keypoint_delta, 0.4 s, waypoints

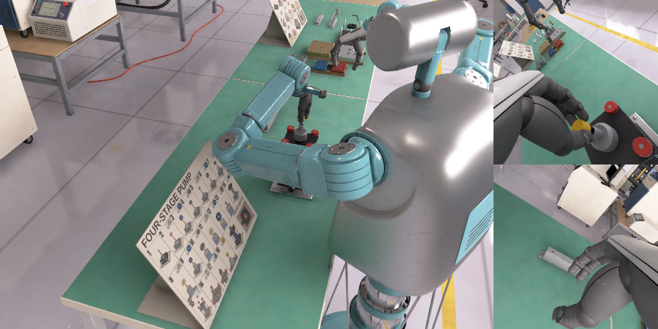R 348 676 1436, -7 99 -13, -89 0 46, 50, tips 15 15 125, 24 79 126, 7 80 126. L 175 722 1167, 1 100 0, -32 0 -95, 12, tips 15 -31 124, 23 -57 125, 6 -61 125. Base. Camera 1783, 0 62 79, 100 0 0

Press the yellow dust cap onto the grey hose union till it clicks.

R500500500t500500500i500500500m500500500 L502503493506501523498500500t499488496i499502499m500511495 B500500500
